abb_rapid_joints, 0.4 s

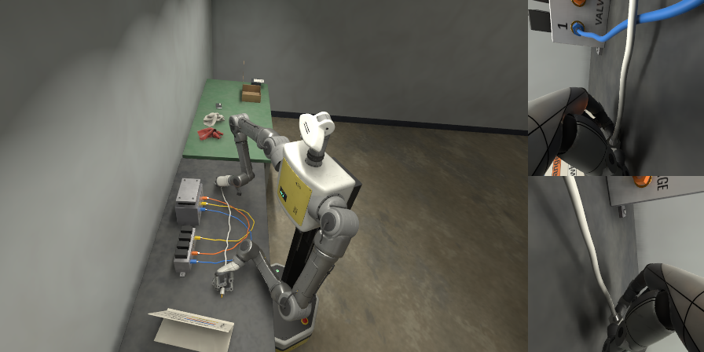R joints 13 83 -103 112 -19 -84 110, 214 -623 880, -23 -68 -69, 95 -32 0, 3, tips 18 39 122, 18 67 124, 7 48 68, -11 47 60. L joints 25 18 -88 96 -28 -99 52, 445 68 866, 30 66 -69, -91 40 -1, 6, tips 17 -36 121, 19 -69 121, 7 -47 74, -11 -44 65. Torso joints 915. Base. Camera 642 624 2108, -39 -65 -65, -90 43 10
T_ROB_R: MoveAbsJ [12.6,82.9,-102.7,112.5,-19.2,-83.8,109.8], vmax, fine, tool0;
T_ROB_R: g_MoveTo 2.5;
T_ROB_R: Set_thumb [17.8,38.9,121.5];
T_ROB_R: Set_index [18.2,67.0,123.8];
T_ROB_R: Set_middle [7.1,48.4,67.6];
T_ROB_R: Set_ring [-11.1,46.7,59.7];
T_ROB_L: MoveAbsJ [24.5,18.3,-88.2,95.9,-28.2,-99.5,51.9], vmax, fine, tool0;
T_ROB_L: g_MoveTo 5.9;
T_ROB_L: Set_thumb [17.4,-35.8,120.7];
T_ROB_L: Set_index [18.9,-68.8,121.4];
T_ROB_L: Set_middle [6.8,-47.0,74.1];
T_ROB_L: Set_ring [-10.8,-44.1,65.2];
Set_torso [915.1];
Set_base [0.0,0.0,0.0];

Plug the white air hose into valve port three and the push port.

T_ROB_R: MoveAbsJ [12.5,83.0,-102.7,112.6,-19.2,-83.9,109.8], vmax, fine, tool0;
T_ROB_R: g_MoveTo 0.0;
T_ROB_R: Set_thumb [19.9,54.4,114.2];
T_ROB_R: Set_index [21.2,53.0,118.8];
T_ROB_R: Set_middle [7.1,48.8,67.3];
T_ROB_R: Set_ring [-11.1,46.6,59.7];
T_ROB_L: MoveAbsJ [25.1,18.4,-88.8,96.8,-27.5,-100.4,52.1], vmax, fine, tool0;
T_ROB_L: g_MoveTo 8.1;
T_ROB_L: Set_thumb [17.4,-34.7,120.6];
T_ROB_L: Set_index [18.9,-72.0,122.7];
T_ROB_L: Set_middle [6.8,-47.0,75.1];
T_ROB_L: Set_ring [-10.8,-44.1,66.2];
Set_base [0.1,0.0,0.0];
